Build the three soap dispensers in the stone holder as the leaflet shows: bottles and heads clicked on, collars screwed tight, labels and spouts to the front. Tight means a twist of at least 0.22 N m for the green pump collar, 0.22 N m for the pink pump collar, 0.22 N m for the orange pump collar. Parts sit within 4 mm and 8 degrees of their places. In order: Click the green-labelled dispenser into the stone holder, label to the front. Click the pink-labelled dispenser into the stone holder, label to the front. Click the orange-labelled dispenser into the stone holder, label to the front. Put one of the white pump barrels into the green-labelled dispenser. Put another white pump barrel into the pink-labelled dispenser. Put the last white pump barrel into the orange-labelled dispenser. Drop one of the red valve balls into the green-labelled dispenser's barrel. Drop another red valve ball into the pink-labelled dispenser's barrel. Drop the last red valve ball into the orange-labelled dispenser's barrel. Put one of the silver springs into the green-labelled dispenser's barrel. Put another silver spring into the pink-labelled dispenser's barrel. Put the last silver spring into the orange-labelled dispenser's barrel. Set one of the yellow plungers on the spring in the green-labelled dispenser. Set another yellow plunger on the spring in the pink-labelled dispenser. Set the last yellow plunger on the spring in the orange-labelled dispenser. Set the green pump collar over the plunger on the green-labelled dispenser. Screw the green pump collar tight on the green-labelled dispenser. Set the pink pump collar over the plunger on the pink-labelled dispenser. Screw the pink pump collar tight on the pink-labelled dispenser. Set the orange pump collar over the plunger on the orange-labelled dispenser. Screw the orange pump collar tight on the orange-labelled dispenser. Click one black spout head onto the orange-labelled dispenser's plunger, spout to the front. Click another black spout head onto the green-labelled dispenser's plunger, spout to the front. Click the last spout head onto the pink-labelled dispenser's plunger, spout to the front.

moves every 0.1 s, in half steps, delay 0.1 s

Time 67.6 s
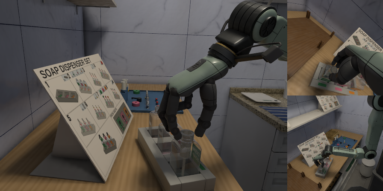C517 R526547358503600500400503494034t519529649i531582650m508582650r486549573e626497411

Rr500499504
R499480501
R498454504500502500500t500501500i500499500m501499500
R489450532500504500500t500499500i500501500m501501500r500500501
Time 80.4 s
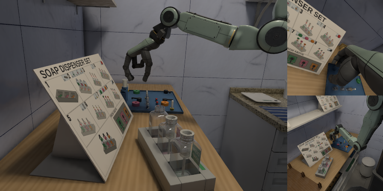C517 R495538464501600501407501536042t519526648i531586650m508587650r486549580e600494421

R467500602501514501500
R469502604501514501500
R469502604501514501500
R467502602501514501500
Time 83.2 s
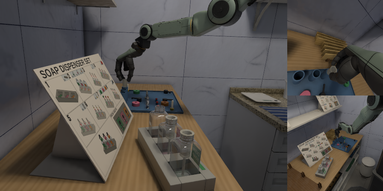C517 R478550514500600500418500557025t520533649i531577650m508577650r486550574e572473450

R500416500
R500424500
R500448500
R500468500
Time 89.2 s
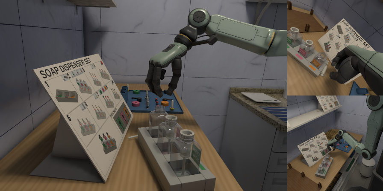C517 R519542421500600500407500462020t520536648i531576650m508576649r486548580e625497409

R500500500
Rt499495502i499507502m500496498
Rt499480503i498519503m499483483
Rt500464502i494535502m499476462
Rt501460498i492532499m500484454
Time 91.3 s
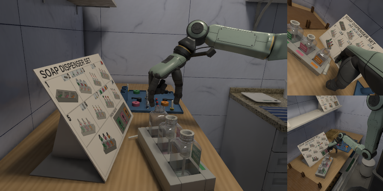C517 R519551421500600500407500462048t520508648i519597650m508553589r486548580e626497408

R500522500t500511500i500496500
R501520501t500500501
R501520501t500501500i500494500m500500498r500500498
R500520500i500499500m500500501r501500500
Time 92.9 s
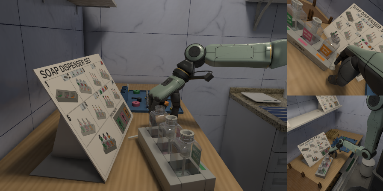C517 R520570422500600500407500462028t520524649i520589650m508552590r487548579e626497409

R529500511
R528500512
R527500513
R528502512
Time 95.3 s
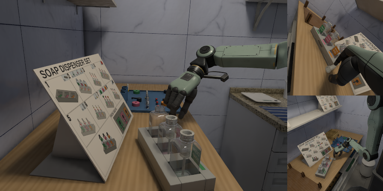C517 R533566425476597495438481424024t519526649i519586650m508552590r487548579e629497405

R497506494508468517500
R496504496508468517500
R497504494507468519500
R499506496509470519500
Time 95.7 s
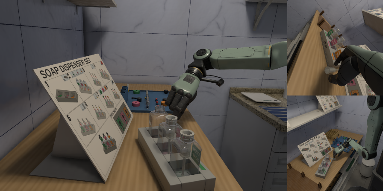C517 R531566424464593493461478410024t519526649i519586650m508552590r487548580e626497408

R497504497511470517500
R497504494512470519500
R497506494512470519500
R497506494512472519500
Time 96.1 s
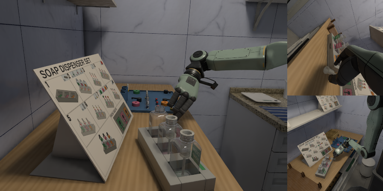C517 R530567423453588490486482403024t519526649i519586650m508552590r487548580e623497410

R497504494514472520500
R497504494515474519500
R496506496515476519500
R497506497511480514500
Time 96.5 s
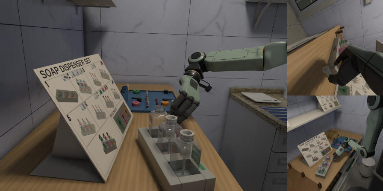C517 R529568421442581488509492401024t519526649i519586650m508552590r487548580e622497411

R500504497508486509500
R501502499504494504500
hold
R500500500
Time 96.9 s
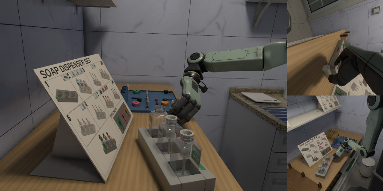C517 R529569421437577486521500402024t519526649i519586650m508552590r487548580e622497411

R500500500500500500500
R500502500
R499516501
R499528501
R499530501
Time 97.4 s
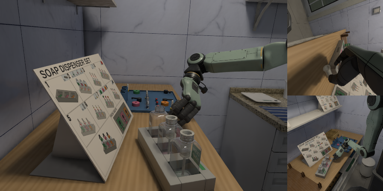C517 R529570421437577486521500402024t519526649i519586650m508552590r487548580e621497411

R499526499
R496520498
R494514500
R497508500
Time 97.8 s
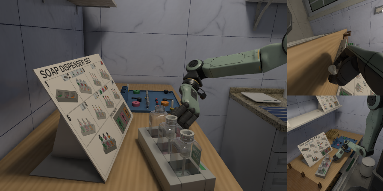C517 R528576421437577486521499402024t519526649i519586650m508552590r487548580e619497412

R497502500
Ri500501500
Rt500502500i500499500
Rt500506500i500495500
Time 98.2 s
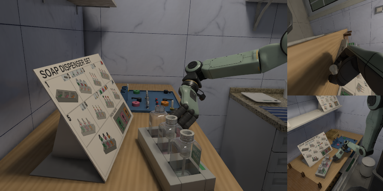C517 R528577421437577486521499402024t519526649i520586650m508552590r487548580e618497413

Rt500509500i501492500
Rt500510500i501489500
Rt500501500i500498500
Rt500505499i500495499m500500497r500500498
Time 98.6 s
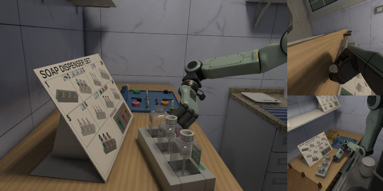C517 R528577421437577486521500402012t519534649i521579650m508552590r487548580e618497413

Rt500505499i500495499m500499496r500500496
Rt501506499i501494499m500500496
Rt500503499i500497499m500500496r500500496
Rm500500496
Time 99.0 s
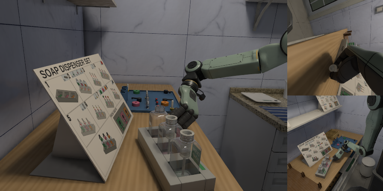C517 R528577421437577486521500402008t519537648i521576650m508552586r487548576e618497413

Rm500500497r500501498
Ri500498500
hold
hold
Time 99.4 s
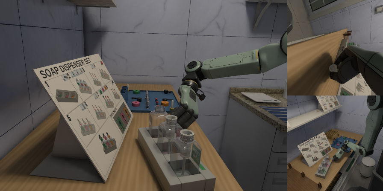C517 R528577421437577486521500402008t519537648i521576650m508552582r487549573e618497413

hold
R500472500
R500444500499502499500
R500438500490506493500
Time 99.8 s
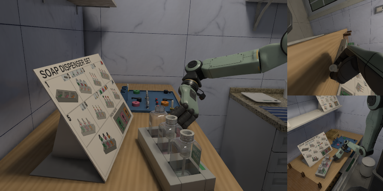C517 R528575421437577486520500402008t519537648i521576650m508552582r487549573e619497412

R499444501481510485500t501503500i501496499r500500499
R497450503476514481500t501504500i501495499m500501499r500501499
R494456503475516477500t501505499i501494498m500501498r500501498
R494460503475516477500t500506499m500501497r500501498
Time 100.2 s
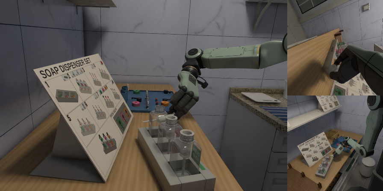C517 R528562421444581482512487402008t520537648i521576650m508552582r487550572e619497412

R497460503475516477500r500501498
R499460501477516475500m500500498
R496460501477518475500
R496460501478518474500
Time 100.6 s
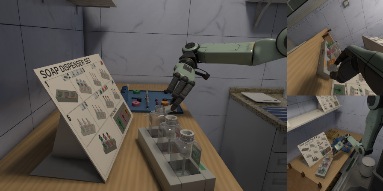C517 R528554421456586473496468405008t519537649i521576650m508553579r487551570e616497415

R497460503479518475500
R497460503481518474500
R496462501480518473500
R494460500480518473500
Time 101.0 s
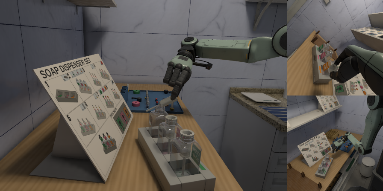C517 R528545421470588465475457413008t519537649i521576650m508553578r487551570e614497417

R494462500482518473500
R493462496484518471500
R490462493484518471500
R488464490485518470500
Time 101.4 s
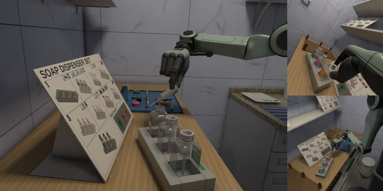C517 R527536420483588456454453425008t519537649i521576650m508553578r487551570e613496418

R486466488485518470500
R486468485487518469500
R484470483488518470500
R482472481488516470500
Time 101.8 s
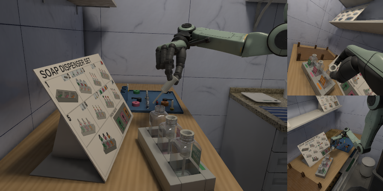C517 R524528417497585448434459437008t519537649i521576650m508553578r487551570e611496418

R481474480490516469500
R478476477491518467500
R478478474491518467500
R479478475491516467500
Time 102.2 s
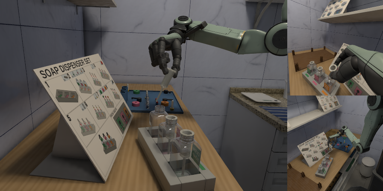C517 R521523413510580441418473449008t519537649i521576650m508553578r487551570e609496419

R479480475491514467500
R478480474492514469500
R478486474495514472500
R482502478498508483500
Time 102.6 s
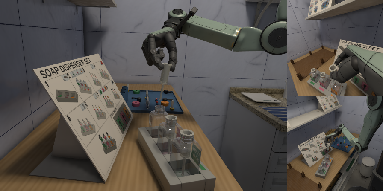C517 R517518407523572435409493460008t519537649i521576650m508553578r487551570e604495420

R486520483499502493500t501506498r500500499
R493518490
hold
hold
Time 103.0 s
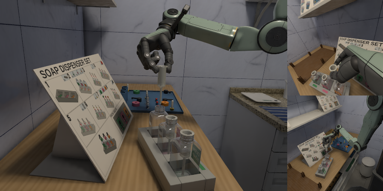C517 R514520403527569433407500463008t519538648i521576650m508553578r487551569e602494419

hold
R500522500
R501546501500500503500
R501560501
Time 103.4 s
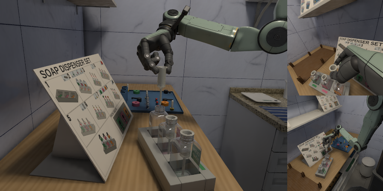C517 R514522403526569433407500463008t520538648i521576650m508553578r487551569e603495419

R503562500
R503552500
R500542500
R500538500
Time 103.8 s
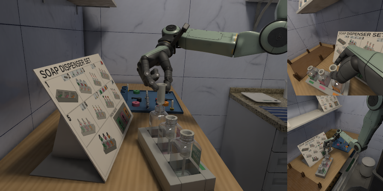C517 R514534403526569433407499463008t520538648i521576650m508553578r487551569e604495419

R500536500
R500536500
R499534501
R500520500
